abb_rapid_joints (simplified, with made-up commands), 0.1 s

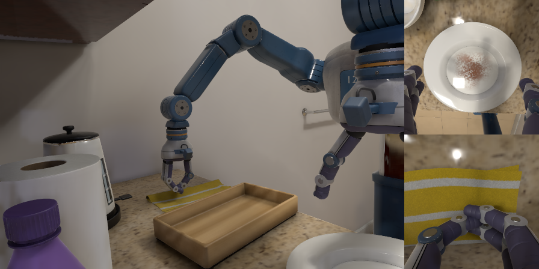R joints 121 10 76 -7 -41 1, 634 -302 39, 4 0 -100, 100 -8 4, 0, tips 0 6 135, 12 -2 140, -12 -2 140. L joints 129 0 67 0 -61 90, 659 225 162, 0 0 -100, 0 -100 0, 126, tips 0 75 145, 12 -74 147, -12 -74 147. Torso joints 790. Camera 1006 357 302, -57 -81 -14, -81 58 -6
T_ROB_R: MoveAbsJ [121.0,10.4,76.1,-7.3,-41.1,1.2], v10, fine, tool0;
T_ROB_R: g_MoveTo 0.0;
T_ROB_R: Set_thumb [0.0,5.8,135.0];
T_ROB_R: Set_index [11.5,-1.8,139.6];
T_ROB_R: Set_middle [-11.5,-2.3,139.8];
T_ROB_L: MoveAbsJ [128.9,0.0,66.6,0.0,-61.3,90.0], v10, fine, tool0;
T_ROB_L: g_MoveTo 126.1;
T_ROB_L: Set_thumb [0.0,75.2,145.4];
T_ROB_L: Set_index [11.5,-74.1,146.5];
T_ROB_L: Set_middle [-11.5,-74.1,146.5];
Set_torso [789.8];

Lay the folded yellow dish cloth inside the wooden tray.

T_ROB_R: MoveAbsJ [120.4,10.2,74.7,-6.9,-41.9,0.9], v60, fine, tool0;
T_ROB_R: g_MoveTo 42.0;
T_ROB_R: Set_thumb [0.0,-28.2,145.0];
T_ROB_R: Set_index [11.5,32.2,147.6];
T_ROB_R: Set_middle [-11.5,28.7,147.8];
